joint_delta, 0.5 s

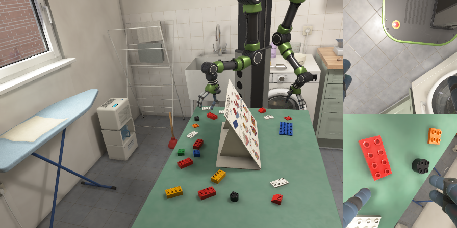R joints 86 -10 108 2 -110 3, 108 -574 946, 3 -46 -89, 2 -89 46, 79, tips 0 -49 146, 12 48 147, -12 48 147. L joints 0 -29 79 0 -87 0, 103 219 721, 4 0 -100, -100 0 -4, 126, tips 0 75 145, 12 -74 147, -12 -74 147. Torso joints 802. Base. Camera 1329 -1341 1627, -82 36 -44, 44 89 -11

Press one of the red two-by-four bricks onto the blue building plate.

R567509478772493964500t500499500i500500500m500500500 L499500500501500501500i500500500m500500500 B500500500
